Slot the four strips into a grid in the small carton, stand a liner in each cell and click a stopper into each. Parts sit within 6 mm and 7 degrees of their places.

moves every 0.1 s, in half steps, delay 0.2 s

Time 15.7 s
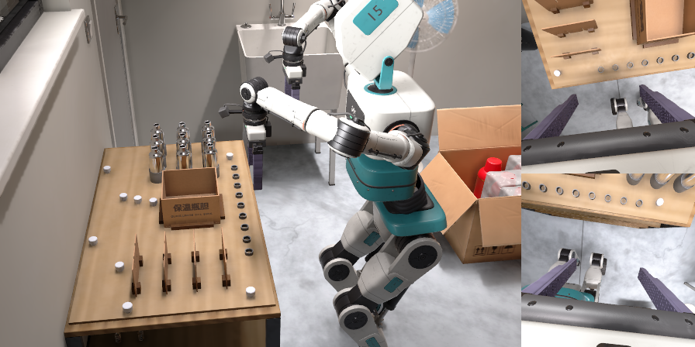C532 R529720708500600500489500599128e568646772 L497724606500600500489500599128e555668559

hold
B505500500
B517500500
B532500500
B545500500
B553500500
B555500500
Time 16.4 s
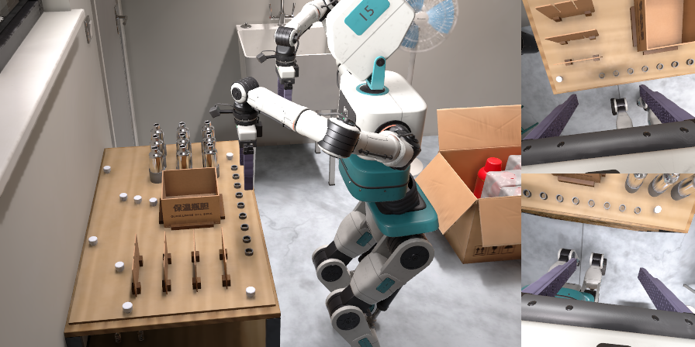C532 R517719707499600500489500599128e555646771 L485724605500600500489500599128e542668557

B550500500
B539500500
B525500500
B509500498
B500500489
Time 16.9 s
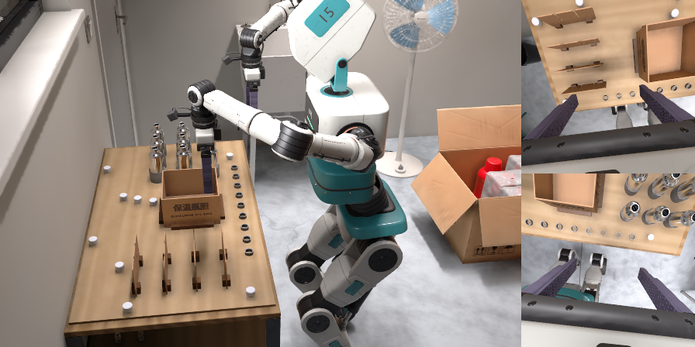C532 R492720704500600500489500599128e531646768 L460724602500600500489500599128e518668555

B498500474
R500500502 B499500457
L496502502 B500500444
R500500502 L499500504 B500500436
R502500502 B500500435
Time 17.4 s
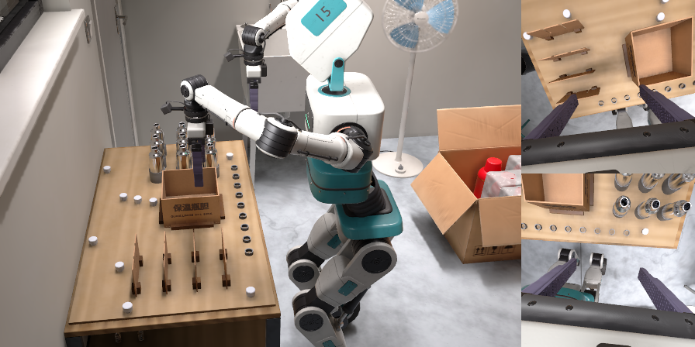C532 R498720714500600500501500600128e545646773 L455724617500600500501500600128e506668563

B501500438
B501500447
B500500460
L500500498 B500500476
R500498498 L501500496
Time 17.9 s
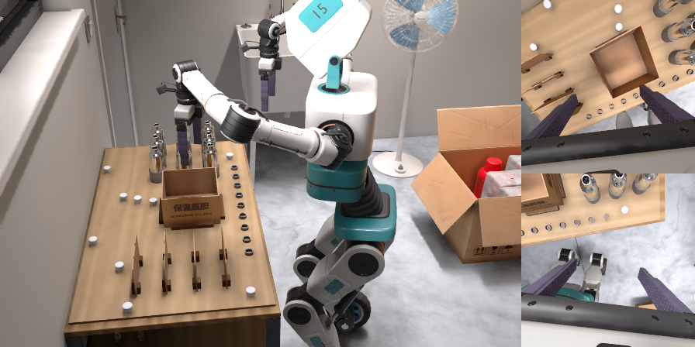C532 R512720730500600500524500597128e569646777 L447724645500600500523500597128e486667580

R498500496
R498500498
hold
hold
hold
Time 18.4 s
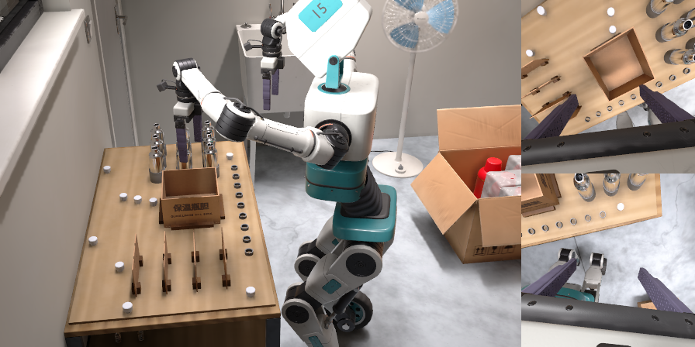C532 R512719730500600500524500597128e570646777 L447724645500600500524500597128e485668581

hold
R500496500 L500496500
R500486500e500486500 L500486500e500486500
R500468500e500468500 L500468500e500468500
R500456500e500458500 L500456500e500458500
R500452500e502456498 L500452500e500456502
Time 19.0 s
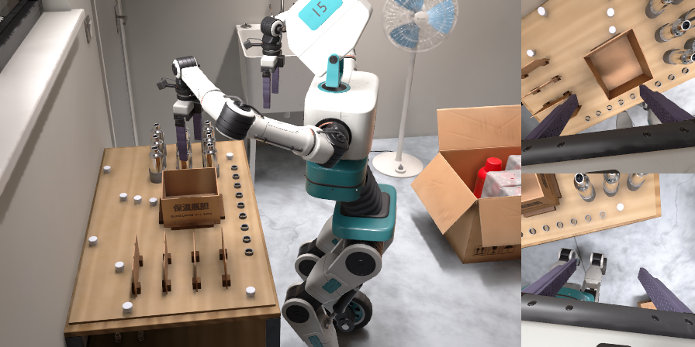C532 R512714730500600500524500597128e570642777 L447719645500600500524500597128e485664581

R500454500e502458498 L500454500e500458502
R500464500e500462500 L500464500e500462500
R500480500e496470502 L500480500e498470498
hold
hold
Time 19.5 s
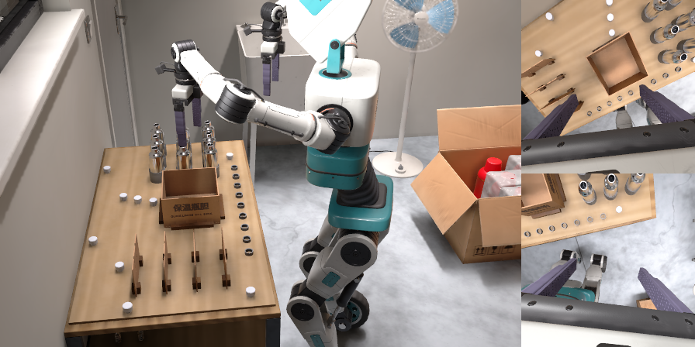C532 R512705730500600500524500597128e570632777 L447709645500600500524500597128e485653581

hold
hold
hold
L500500502
L501502504502500500500
L499504510506498499500
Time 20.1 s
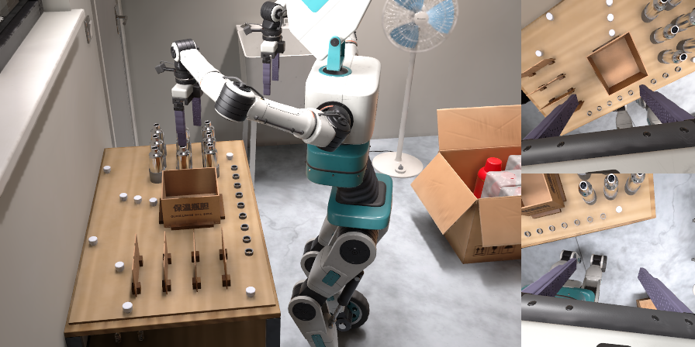C532 R512705730500600500524500597128e570631777 L447710645500600500524500597128e485653581

L498506516510496499500
L499510522512496498500
L500512528516496498500
L498512534520494497500
L497512541524490497500
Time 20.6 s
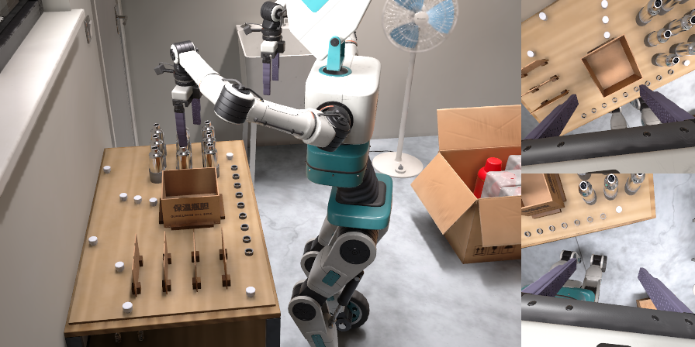C532 R512705730500600500524500597128e570631777 L447712651501600510521490597128e484656580

L498512547526488495500
L496510551530488494500e498518486
L495506553533486494500
L493500555535482493500
L491496558539480491500
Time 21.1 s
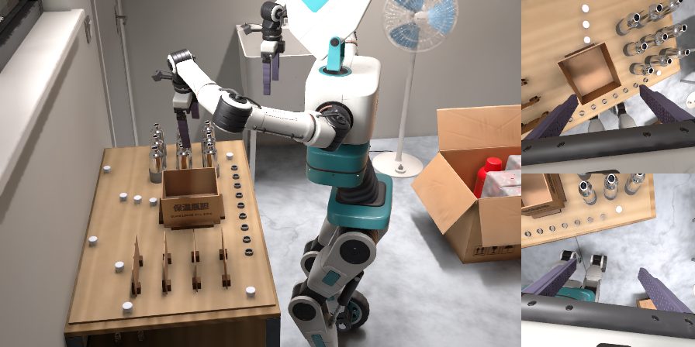C532 R512705730500600500524500597128e570631777 L446714662503595532511468594128e483661576

L487488558541478489500
L481482557543474486500
L475474554547470486500
L468468546549468486500e508534471
L460462535548466484500e510532470
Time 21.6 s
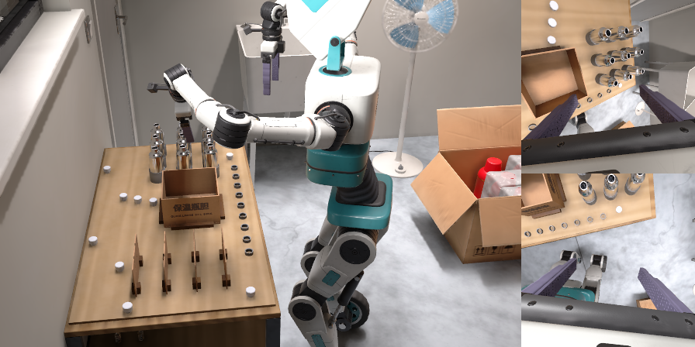C532 R512705730500600500524500597128e570631777 L442711679500573569483432572128e483671571

L451454524550462482500
L441450512552460479500
L431450495554456477500
L423450478554454477500
L416452456554452477500
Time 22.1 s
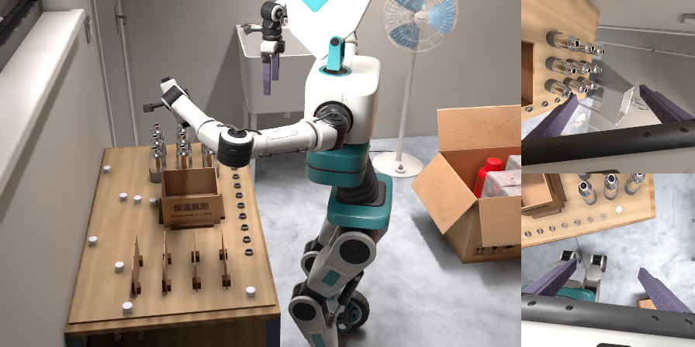C532 R512705730500600500524500597128e570631777 L427699684480535592450416521128e486681563

L409456433555448475500
L406464411555446475500
L407474389554444477500
L411484368554442477500
L416496347554440479500
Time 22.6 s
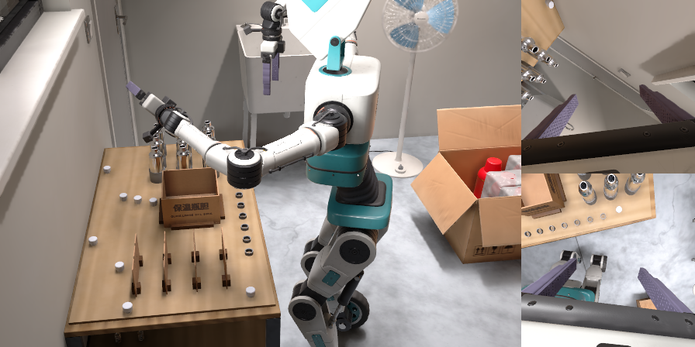C532 R512705730500600500524500597128e570631777 L403688664440499580439436453128e493690554

L428510328552438479500
L444522312550436482500
L462532299546434484500
L484540292545432486500
L507546287541432491500
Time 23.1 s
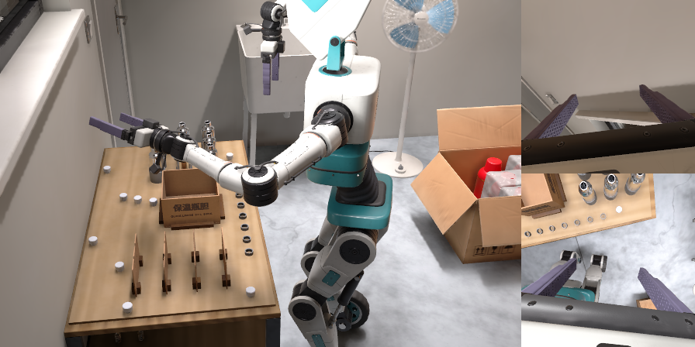C532 R512705730500600500524500597128e570631777 L385692616405487528475482405128e504696545

L531550286537430493500
L556550289534428496500
L579550298530428498500
L597546312531428502500
L606546333539428507500
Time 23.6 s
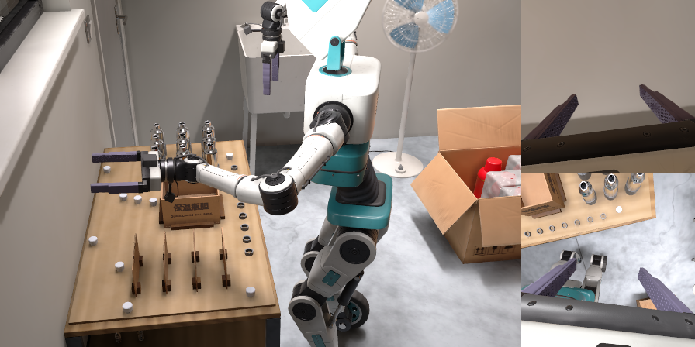C532 R512705730500600500524500597128e570631777 L396705558408494460538516409128e515695538

L592558371559430517500
L556572430576438529500
L515580490583448534500
L488582534585454535500
L481584559582454528500e424530556
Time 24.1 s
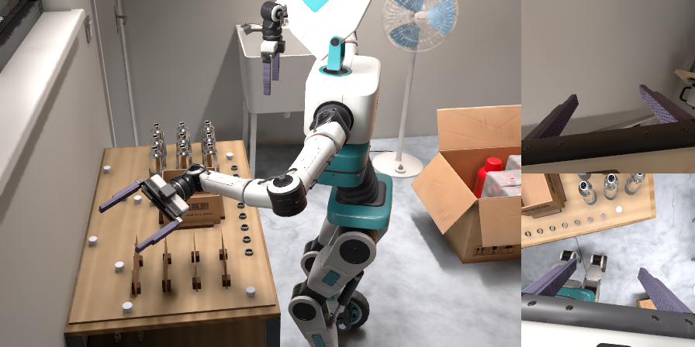C532 R512705730500600500524500597128e570631777 L415720531441516421570559460128e512698540

L488582564569460507500e432512553
L495570557552474483500e445500545
L501560542540488465500e456490538
L506548533533502457500e469482526
L508536529531512458500e474476519
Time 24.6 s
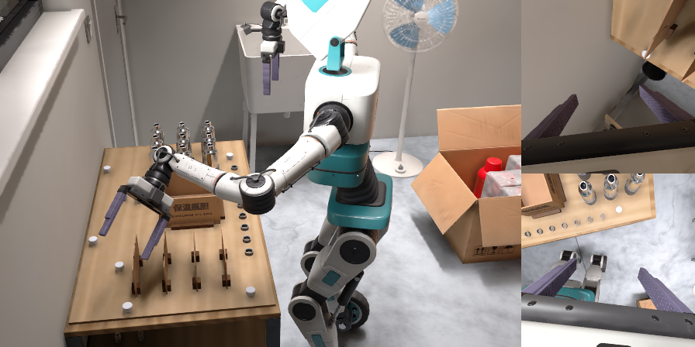C532 R512705730500600500524500597128e570631777 L412743546472566430571563531128e495702553

L506526530531516460500e480474517
L504516532532518466500e478470517
L503508536531518472500e486474514
L503500536529516478500e484474514
L501494538530516482500e489476511
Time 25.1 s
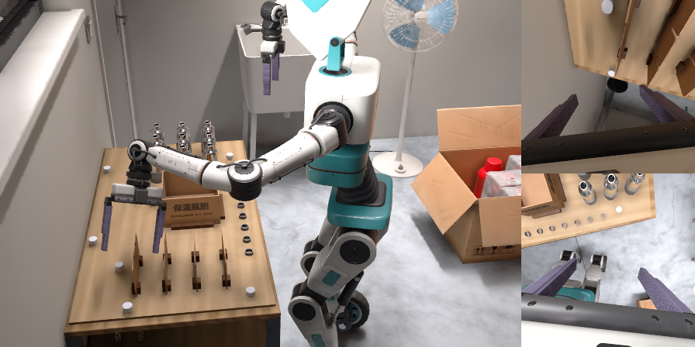C532 R512705730500600500524500597128e570631777 L414749553491588453591527533128e490695558

L497488537528516486500e489476511
L494484533527514491500e489478511
L494480533525514493500e491480509
L494480531524514495500e493482507
L493480525520512497500e495484509
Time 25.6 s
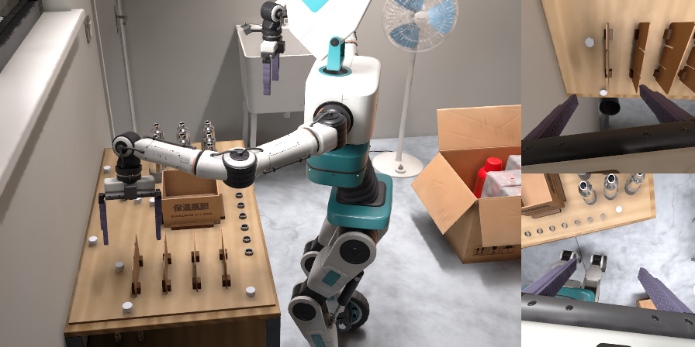C532 R512705730500600500524500597128e570631777 L413746564500598481598504522128e486688562

L493482523518508500500e495486507
L492484519514508500500e495486507
L494484515512506500500e499486504
L496486513510504501500
L497492506506504501500
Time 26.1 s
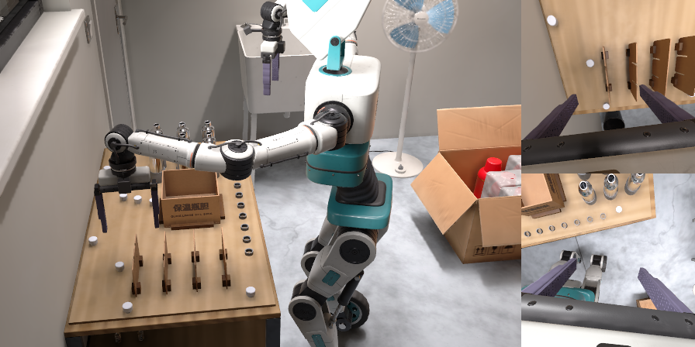C532 R512705730500600500524500597128e570631777 L412741570500600496599500514128e485684564

L499496504
hold
L500500500
hold
hold
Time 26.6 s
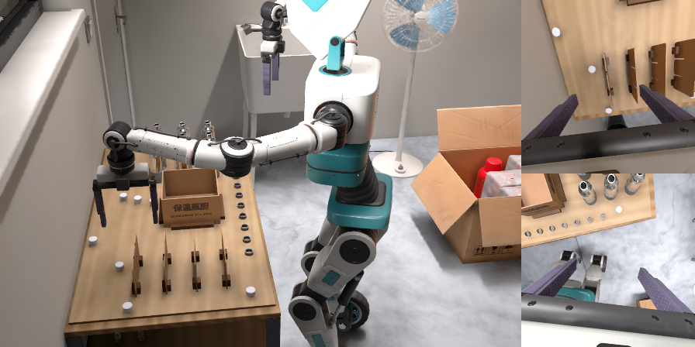C532 R512705730500600500524500597128e570631777 L411740571500600500599500512128e485684564

hold
R500500500498500500500
R500500498496502501500
R499500494492504501500
R497498492488506502500
R495496491482508502500e516516514
R495494489478510503500e522518517
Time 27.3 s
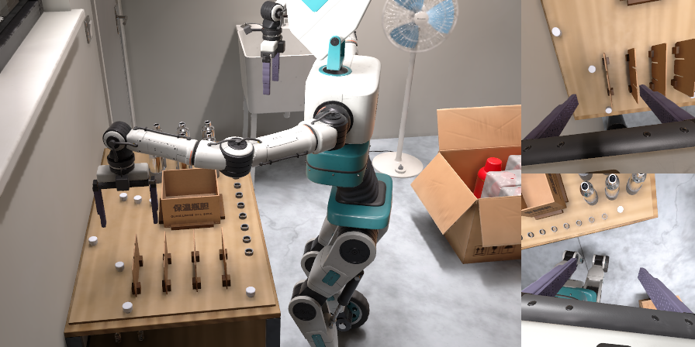C532 R511705729499600494527506596128e571633779 L411740571500600500599500512128e485684564

R492492485474512505500e523522521
R490490483470514506500e523528525
R488486481466516504500e526534529
R483480480462518505500e526540531
R479474480459518507500e528546533
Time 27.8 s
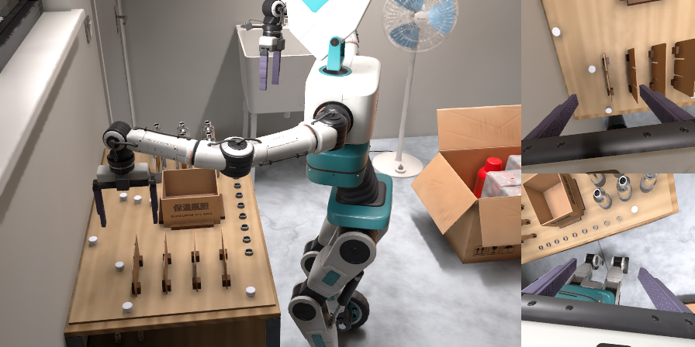C532 R509703725493596472536528589128e578640786 L411740571500600500599500512128e485684564

R475468481455520508500e530552532
R472462483450522506500e530558532
R468454488446524507500e530566530
R465448492442524507500e530572530
R462442501438524508500e528578527
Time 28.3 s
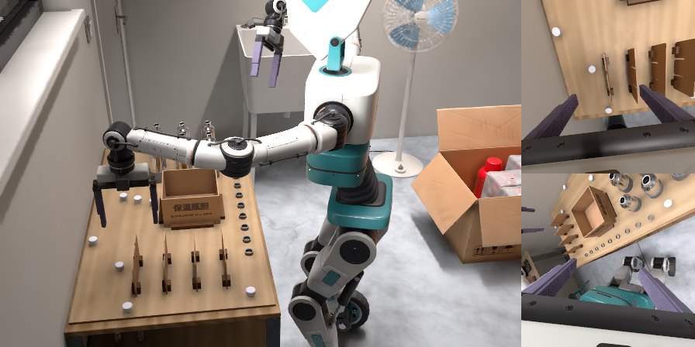C532 R503694721479575437548564560128e586655794 L411740571500600500599500512128e485684564

R459438509436526506500e523586523
R456436520434526504500e519594520
R455436530432524503500e512596515
R453438540430524501500
R452444550429524497500e504606503
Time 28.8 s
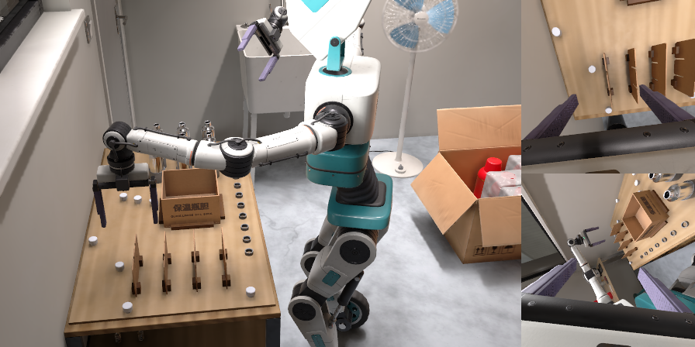C532 R490676724455520413551586494128e592679800 L411740571500600500599500512128e485684564

R449454557427522493500e498612496
R445466561424520492500
R443482562424516488500
R441500558425512483500
R438512548427508481500e465604464
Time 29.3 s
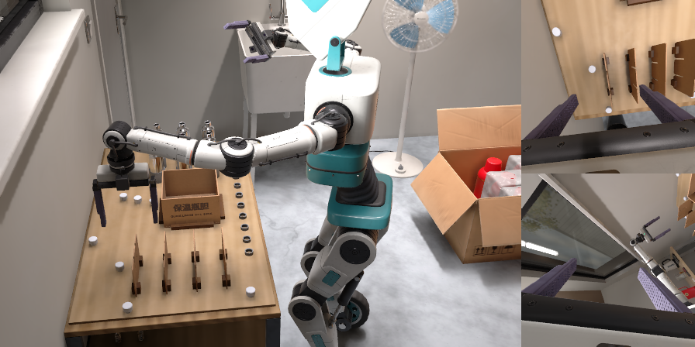C532 R478665738440471426549560436128e589709798 L411740571500600500599500512128e485684564

R432528533426502475500e458598457
R419544516421494466500e447594448
R397564495409480449500e430582444
R375584470396462431500e415558450
R372596442395450421500e413528463
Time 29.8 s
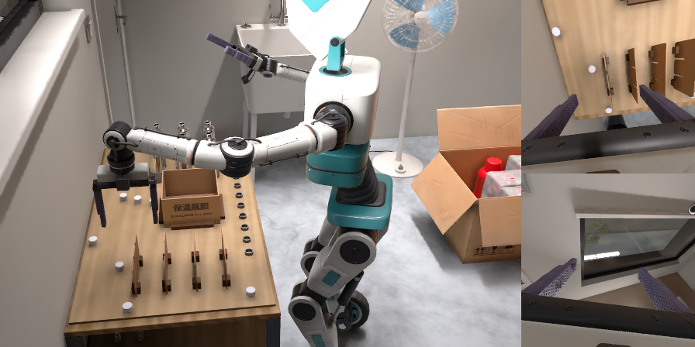C532 R454675747425446463556477421128e575735786 L411740571500600500599500512128e485684564

R385600420401448420500
R403600402409450419500
R417606384418452414500
R427612374432460410500
R439616385454470409500e413464479
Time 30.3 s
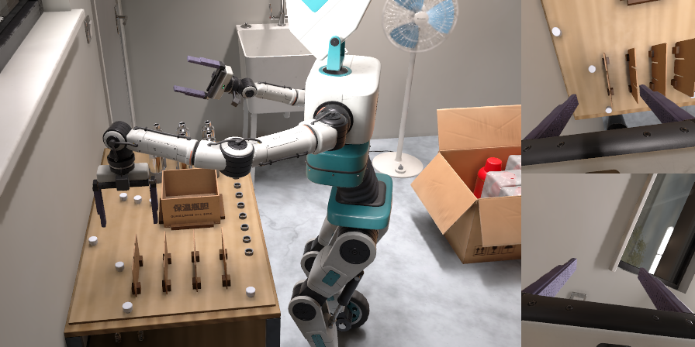C532 R425702723411477460522403506128e551738777 L411740571500600500599500512128e485684564

R452616411481478416500e415452483
R464610442501484427500
R481604458510484434500
R497594464512484436500
R516580466510484438500e440446471
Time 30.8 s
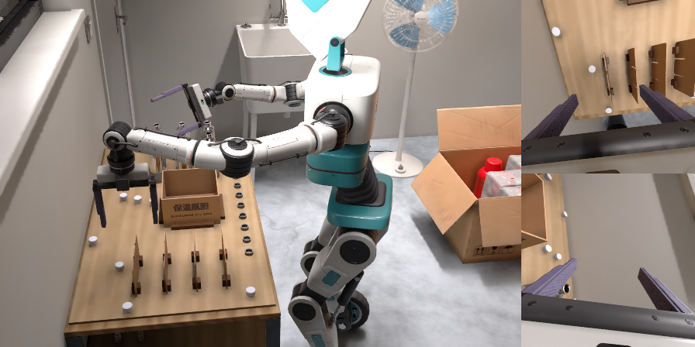C532 R413732700424532443449417521128e529727770 L411740571500600500599500512128e485684564

R528562470509486442500e446446471
R535544477509486446500e452444470
R542528481510486450500e456444469
R545512486509486457500e462446471
R543498490507488461500e468448472
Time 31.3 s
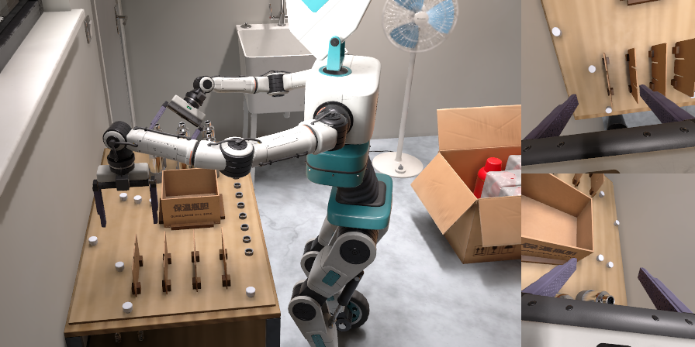C532 R420748692461569439411454505128e515712762 L411740571500600500599500512128e485684564

R542488495506488465500e472450471
R540482497506490469500e476456473
R536478497505490473500e481458474
R532476500503492477500e485462480
R528474500504494481500e490468483
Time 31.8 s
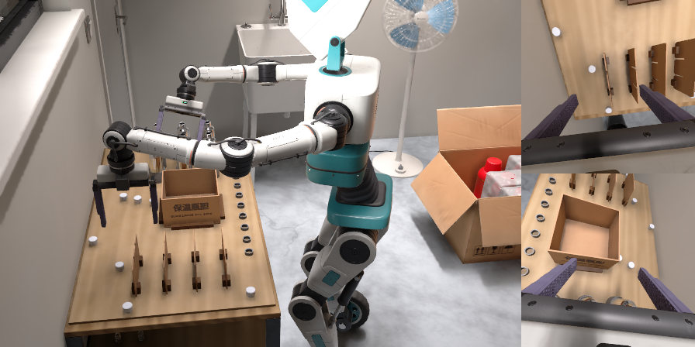C532 R431744690491580440401484494128e508699755 L411740571500600500599500512128e485684564

R524476501502494484500e490474481
R520480501500496488500e490480487
R514484500501496492500e495484491
R510486501501496494500
R506494501
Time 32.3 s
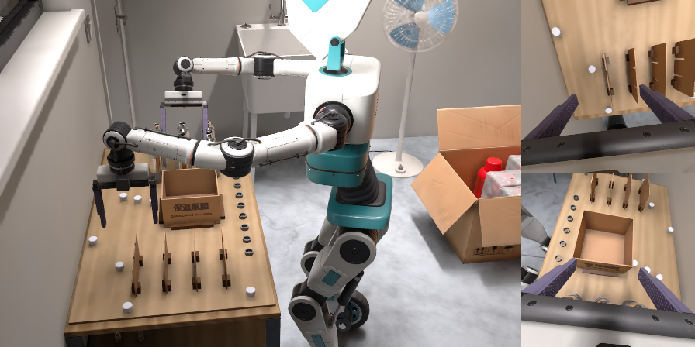C532 R438738690505581441401498489128e506693751 L411740571500600500599500512128e485684564

R502498500
hold
hold
hold
R501512490500500500460 L500516500500500500460
R501528480500500500460 L500534500500500500460
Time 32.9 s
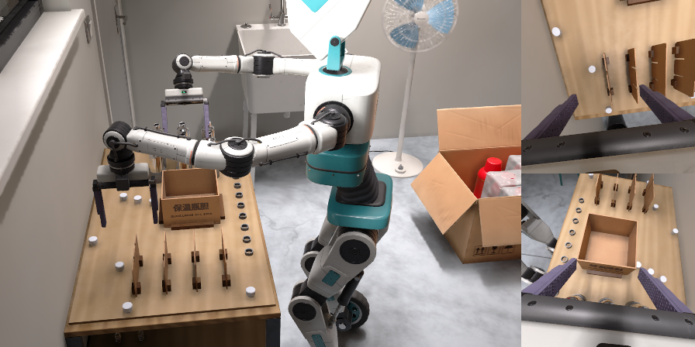C532 R438737690507581442401500488128e505692750 L411740571500600500599500512128e485684564

R504548465500500500460 L500552498500500500460
R504560455 L500560498500500500460
R504562453 L500552500500500500460
R505558457500502500471 L500536500500500500460
R504546467 L500518500500500500465
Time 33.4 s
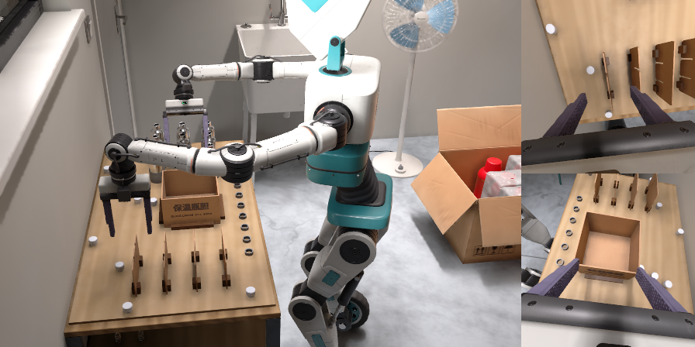C532 R439748682507581442401500488096e505699746 L411751571500600500599500512072e486689563

R503530477500500500500
R500514488
hold
hold
hold
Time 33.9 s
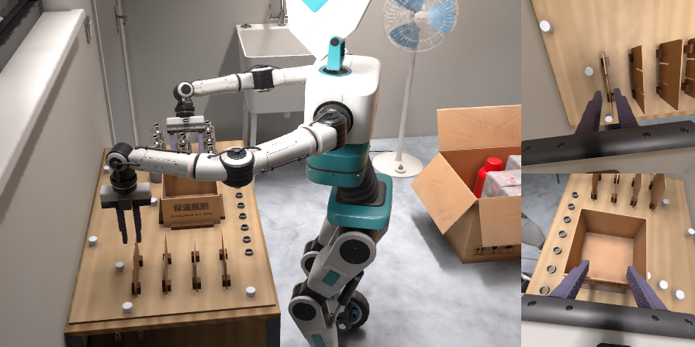C532 R440757675507581442401500488078e505703743 L411755571500600500599500512026e486690563

R501510496 L500516500
R503524490e499504496 L500532500
R502532484 L500542500
R502530484 L500542500
R502528486 L500538500
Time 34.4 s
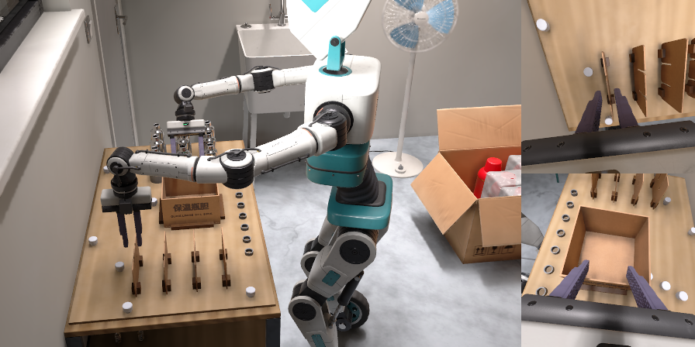C532 R440761673507581441401500488078e505704742 L411761571500600500599500512026e486693563

R502524488 L500530500
R501516492 L500518500
hold
hold
hold
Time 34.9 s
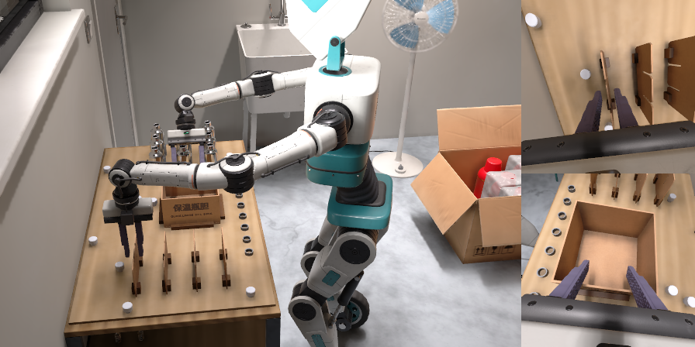C532 R441767670507581442401500488078e505707739 L411767571500600500599500512026e486696564

L500500500500500500474
hold
hold
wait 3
L500490500
L500472500e501480496
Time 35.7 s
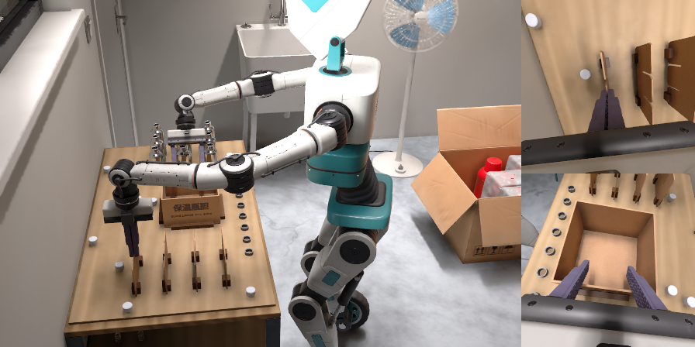C532 R441767670507581442401500488078e505707740 L411767571500600500599500512002e486696564

L501450506
L500436516
L498426533
L498420549
L504422564500500498500
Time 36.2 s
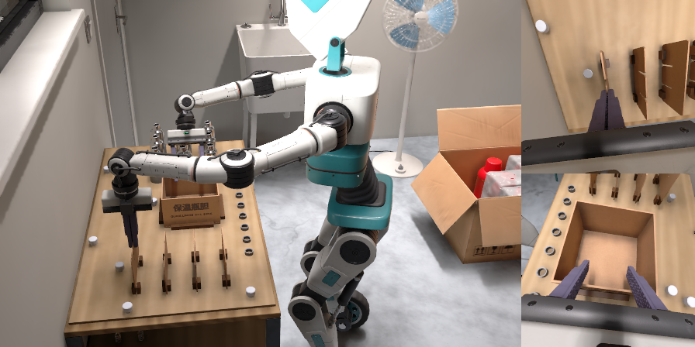C532 R441767670507581442401500488078e505707740 L411755573500600500599500512002e485689563

L512432575
L523450584501500496500
L536470590501500494500
L544484593501500494500e493492511
L548492593501500494500e497494508
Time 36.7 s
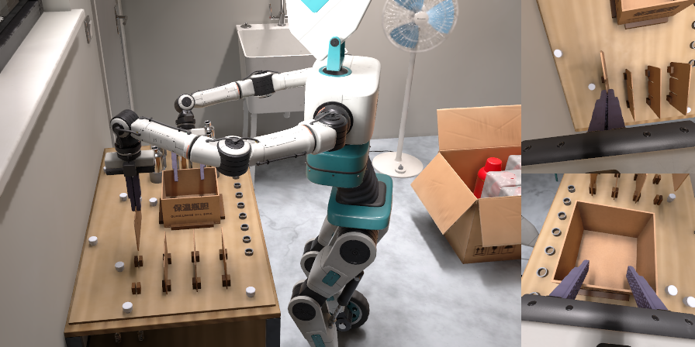C532 R441767670507581442401500488078e505707740 L416737596502600500599498512002e483684568

L548496595503500494500
L550498594503500494500
L548498595501500494500
L542498595501500494500
L535498598501500494500
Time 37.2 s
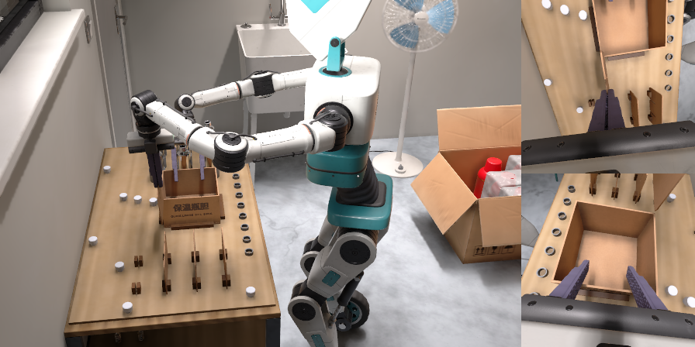C532 R441767670507581442401500488078e505707740 L428736619506600500599494512002e480684573

L523498602501500496500e477492559
L511498601502500498500
L500498597
L494500579
L493500557
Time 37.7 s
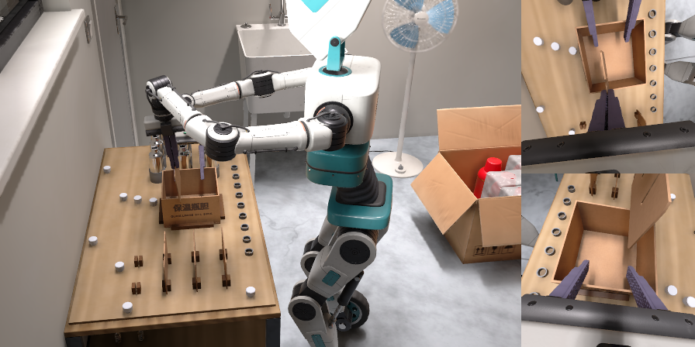C532 R441767670507581442401500488078e505707740 L435735646510599501599490512002e474683591

L496500533
L498500512
hold
hold
hold
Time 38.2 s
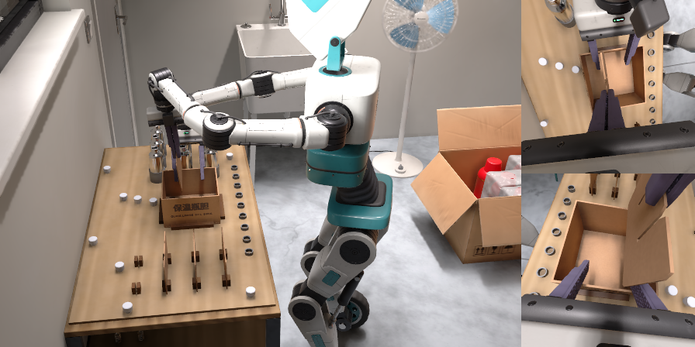C532 R441767670507581442401500488078e505707740 L434735657510600501599490512002e473683598

L500514500
L500528500
L500538498
L500546500
L502560500
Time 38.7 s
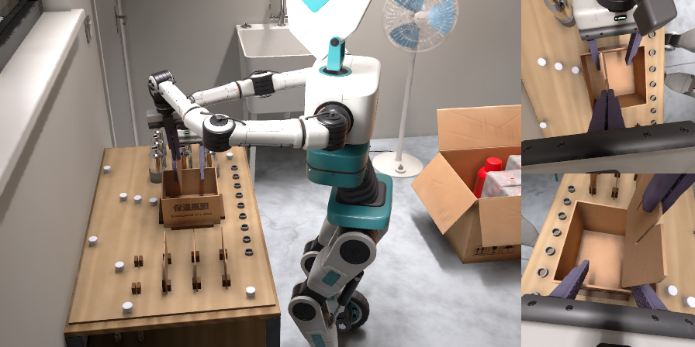C532 R441767670507581441401500488078e505707740 L434739657510600501599490512002e473686597

L502572500e499528496
L500574500e501526496
L500568500
L500554500
L500536500
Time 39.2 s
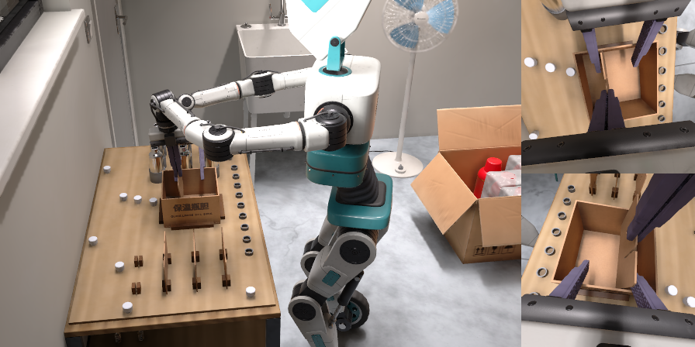C532 R440767671507581442401500488078e505707740 L434759657510599501599490512002e473693596

L500524500500500500500
L500520500
L500512500
hold
L500500500
